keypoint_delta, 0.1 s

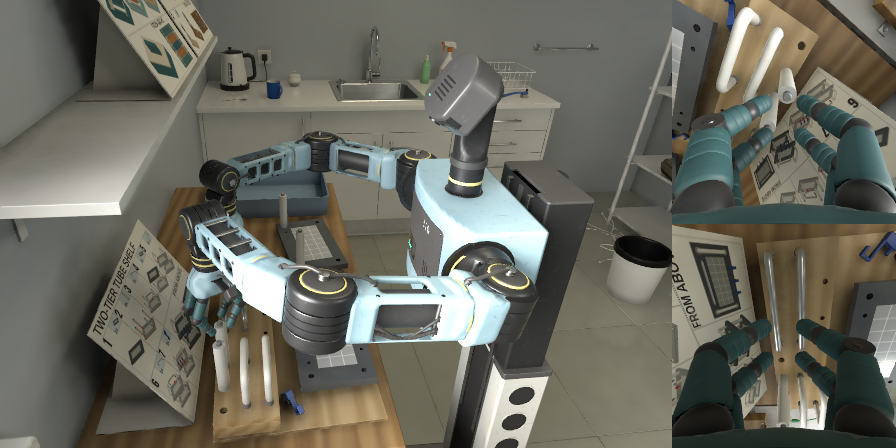R -246 658 975, 0 100 0, 99 0 11, 22, tips 19 -19 131, 19 19 131, -19 19 131, -19 -19 131. L -218 630 725, 0 100 0, -78 0 -62, 21, tips 19 19 131, 19 -19 131, -19 -19 131, -19 18 131. Base. Camera 859, 1 49 87, 100 -2 0

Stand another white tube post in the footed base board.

R499501501496499499505499500t500500500i500500500m500500500r500500500 L499500501497501497504501503t500500500i500500500m500499500r500500500 B503513503
